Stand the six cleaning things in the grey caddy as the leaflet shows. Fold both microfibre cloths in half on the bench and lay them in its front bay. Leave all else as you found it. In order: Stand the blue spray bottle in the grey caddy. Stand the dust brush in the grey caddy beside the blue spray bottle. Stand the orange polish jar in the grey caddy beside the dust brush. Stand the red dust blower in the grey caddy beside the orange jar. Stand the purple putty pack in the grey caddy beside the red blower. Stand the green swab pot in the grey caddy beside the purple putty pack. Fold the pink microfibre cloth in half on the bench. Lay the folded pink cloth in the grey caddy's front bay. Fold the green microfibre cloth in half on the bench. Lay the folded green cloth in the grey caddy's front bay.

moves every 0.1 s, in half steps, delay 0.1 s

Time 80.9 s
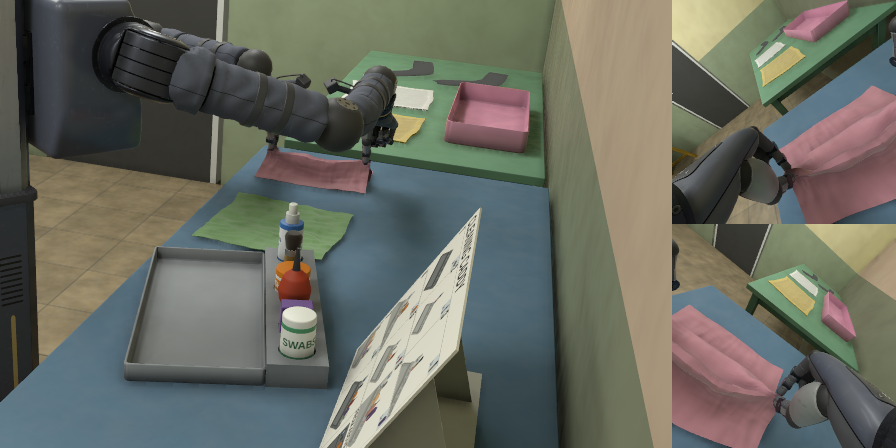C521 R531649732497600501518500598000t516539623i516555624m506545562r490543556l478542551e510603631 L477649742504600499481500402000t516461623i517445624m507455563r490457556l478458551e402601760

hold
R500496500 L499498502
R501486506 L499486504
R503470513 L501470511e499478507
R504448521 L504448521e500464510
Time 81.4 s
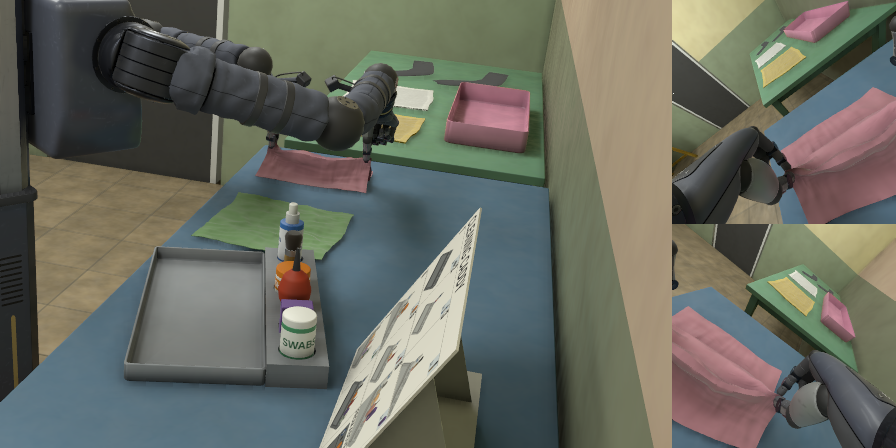C521 R531647733497600501518500598000t516539623i516555624m506545562r490543556l478542551e510603631 L477647743504600499481500402000t516461623i517445624m507455563r490457556l478458551e402600761

R504430527 L504432527e498456512
R504428527 L504430527e497442513
R504438521 L504438521e495442512
R500466500 L500464503e502458504
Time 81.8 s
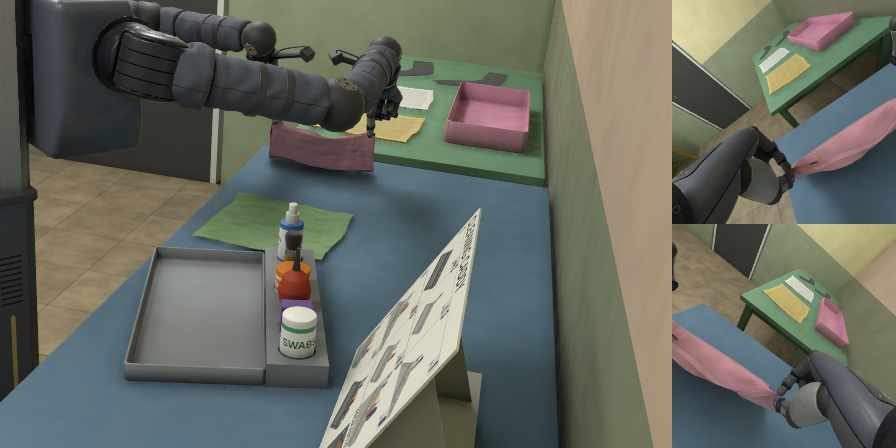C521 R532633738497600501518500598000t516539623i516555624m506545562r490543556l478542551e510596637 L478633748504600500482500402000t516461623i517445624m507455563r490457556l478458551e401591763

R495498481 L496496479e507478498
R495524462 L495524462e509490495
R493538455 L494538454e515492491
R491546451 L491544451e521502486
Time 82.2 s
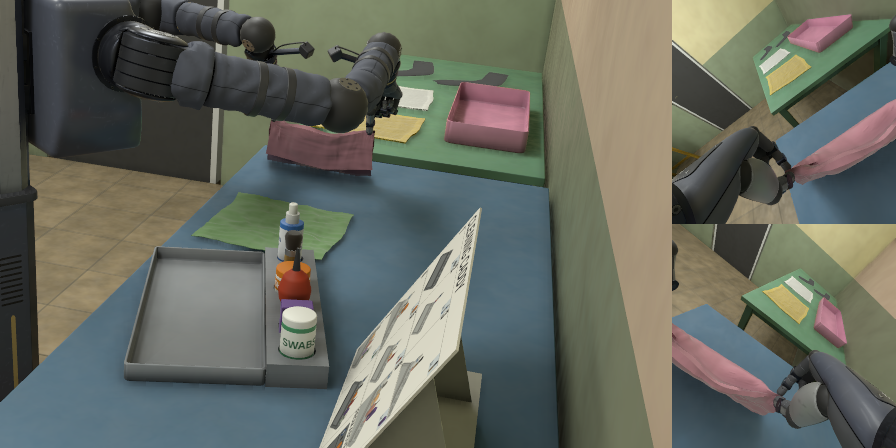C521 R531633733497600501518500598000t516539623i516555624m506545562r490543556l478542551e511595634 L477634744504600500482500402000t516461623i517445624m507455563r490457556l478458551e402585763

R491544451 L491542451e519514487
R491538451 L490540453e519504487
R490536453 L490538453e525496482
R490538453 L490536453e521510484
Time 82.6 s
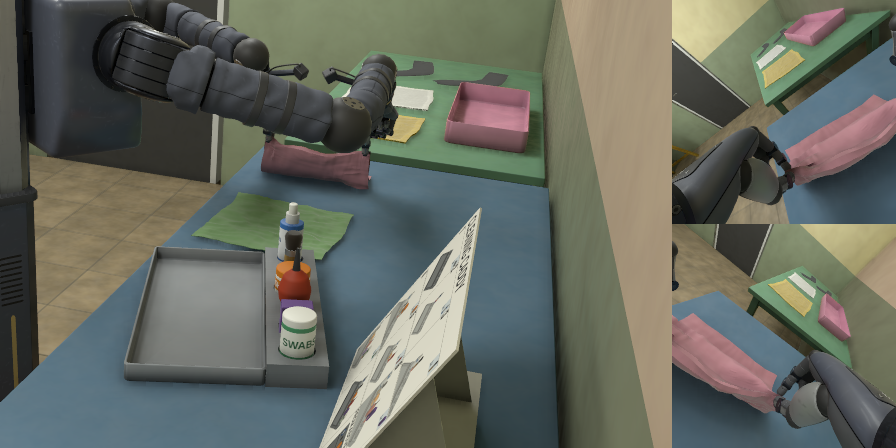C521 R529642723497600501518500598000t516539623i516555624m506545562r490543556l478542551e513600622 L475643733504600500482500402000t516461623i517445624m507455563r490457556l478458551e407585760

R493536455 L493534455e518522484
R493536461 L492536460e521522481
R491536464 L492536462499500502500
R492536465 L494534467
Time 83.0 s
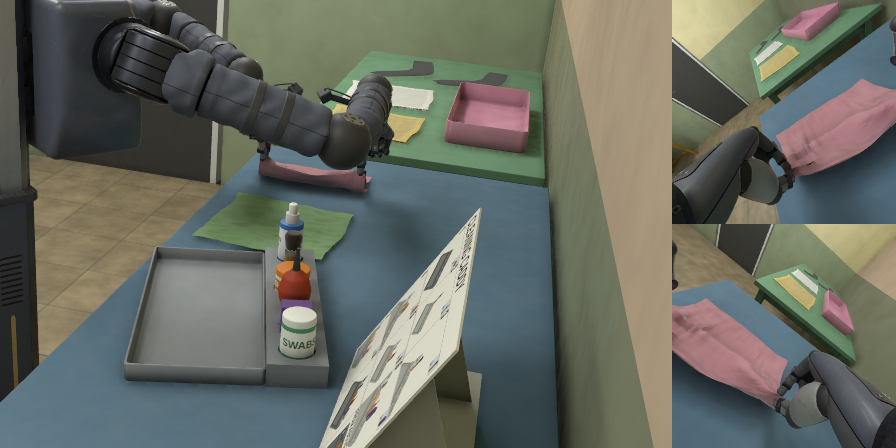C521 R527651714497600501518500598000t516539623i516555624m506545562r490543556l478542551e513605612 L473651724504600500482500402000t516461623i517445624m507455563r490457556l478458551e411589757

R495532468 L494532469
R496530473 L493530474
R495524481 L495524481
R498514490 L498514490
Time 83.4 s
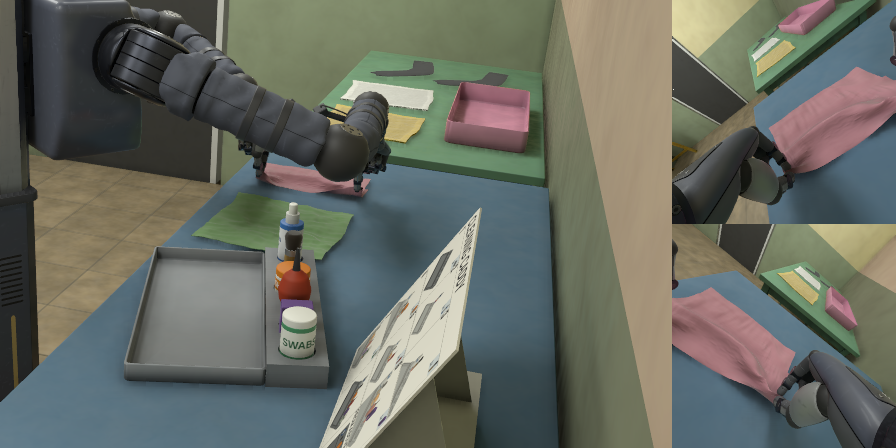C521 R526657707497600501518500598000t516539623i516555624m506545562r490543556l478542551e512607605 L472657717504600499481500402000t516461623i517445624m507455563r490457556l478458551e414594753

L500504497
hold
hold
R496500486 L499500486
R493502471 L494502472
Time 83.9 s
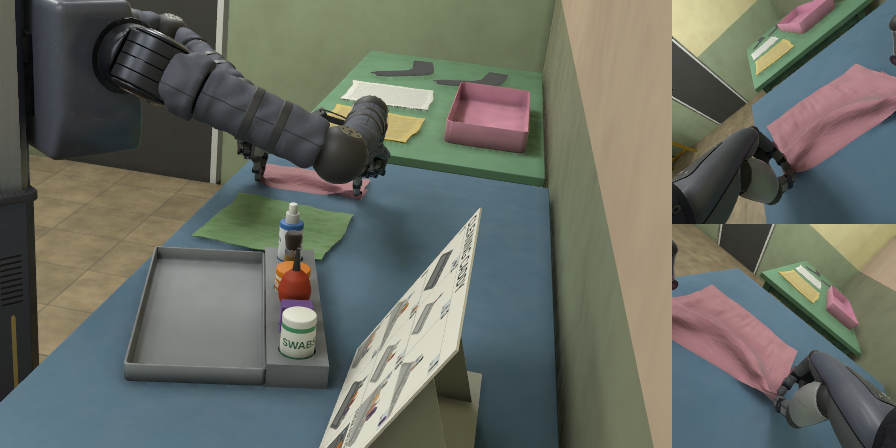C521 R526658707497600501518500598000t516539623i516555624m506545562r490543556l478542551e512608604 L472658717504600499482500402000t516461623i517445624m507455563r490457556l478458551e415595752

R491502457e497488456 L491502457
R491502451 L489502450
R493502455 L490502456
R492502465 L492502465i500506498
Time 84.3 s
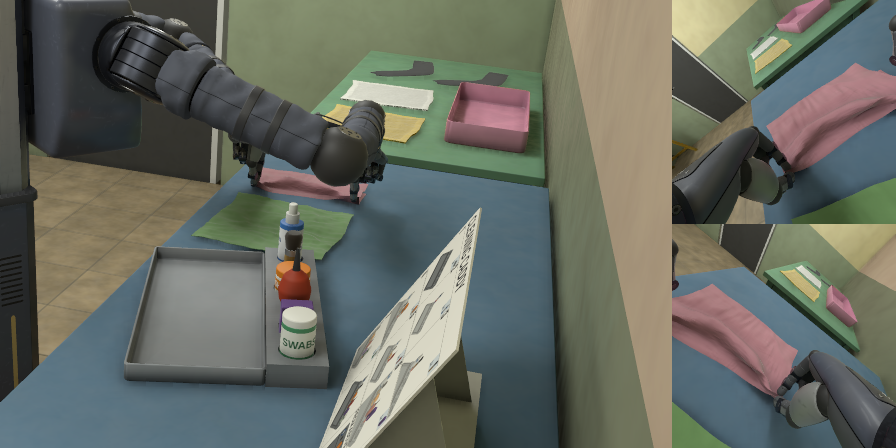C521 R524659697497600501518500598000t516539623i516555624m506545562r490543556l478542551e511606596 L470659707504600499481500402000t516461623i517445624m507455563r490457556l478458551e418597748

R497500482t500501499i500499499m500500502r500499502l500500501 L497500482t499500500i499500500m500500502r500501502l500501501
Rt500489501i499510501m500499505r500498506l500499503 L499500494t499511501i499489501m500501507r500501504l500501503
Rt500481501i499518501m500499510r500497507l501498507 L500500500t499519502i498481502m499500507r500504507l501503506
Rt500482501i499518501m500499506r500499507l500498504 Lt500518501i499483501m499501509r500502508l501502507
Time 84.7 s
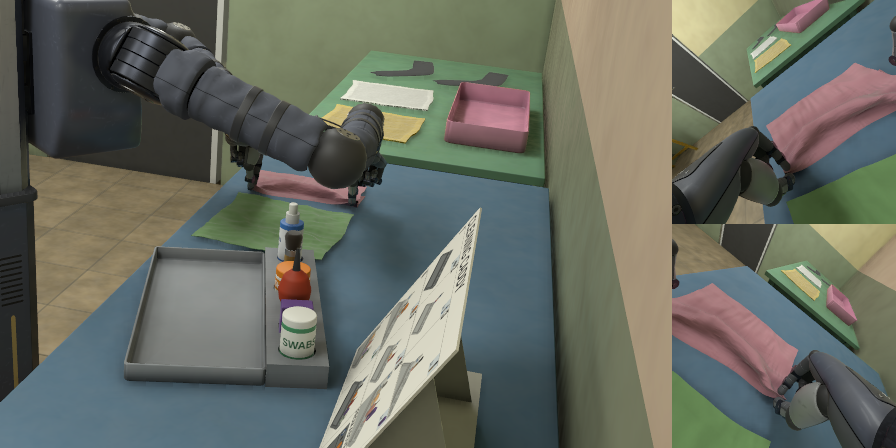C521 R524659694497600501518500598002t515534623i516560625m506544566r490541559l478541553e510605591 L470659704504600499482500402003t515466623i516440624m507456567r490458559l478459553e420598745

hold
Rm500500502r500501503l500500502
Rm500500504r500500502
hold
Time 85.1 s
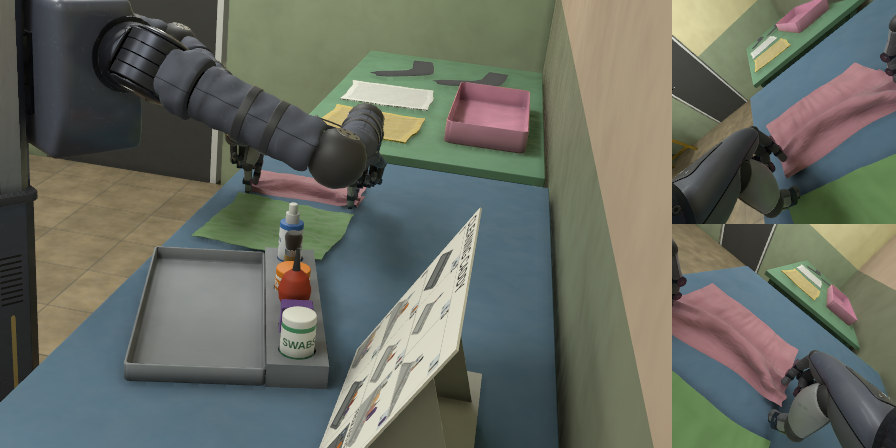C521 R524659694497600501518500598024t515520624i515574625m506543572r490540565l478539558e510605591 L470659704503600499481500402024t515480624i515426625m506457574r490460565l479461559e421598745

Rl501500501
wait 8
R500496500t500495500i500505500 L500498500t500505500i500495500
R500484500t500486500i500513500 L500486500t500513500i500487500e506474502
R500468500t500485500i500515500 L500468500t500515500i500485500e512450502
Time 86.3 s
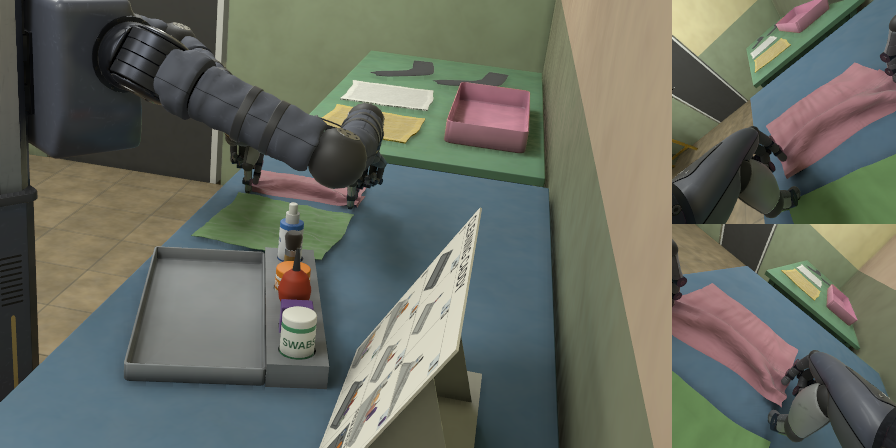C521 R524659694497600501518500598026t515519624i515575625m506543574r490540566l479540559e510605591 L470659704503600499481500402026t515482624i515425625m506457574r490460566l479461559e420598745

R500452500 L498452499e513432500
R498444499t500495500 L498444499i500495500e511422499
R498452499e504488498 L500452500e507432498
R500468500e504488498 L500466500e503456500
